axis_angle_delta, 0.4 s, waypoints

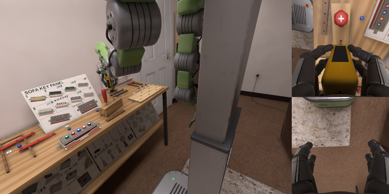R 66 -423 609, 0 0 -100, 100 -1 0, 126, tips 18 -74 147, 18 74 147, -18 74 147, -18 -74 147. L 622 -58 1017, 0 -2 -100, 99 17 0, 32, tips 19 24 146, 18 -24 146, -18 -25 146, -18 26 145. Base. Camera -181 475 1330, 60 -68 -43, -78 -62 -9

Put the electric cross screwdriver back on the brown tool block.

right position: 0.0 0.0 0.0; rotation: 0.37 -0.92 0.09 0.6; index: 0.0 0.0 0.0; middle: 0.0 0.0 0.0; ring: 0.0 0.0 0.0
left position: 0.0 0.0 -3.7; rotation: 0.24 0.97 0.06 0.3; gripper: 1.7; thumb: 0.0 -2.4 -1.0; index: 0.3 3.5 -1.7; middle: 0.3 3.7 -1.7; ring: 0.3 -3.8 -1.7
base: 0.0 0.0 0.0
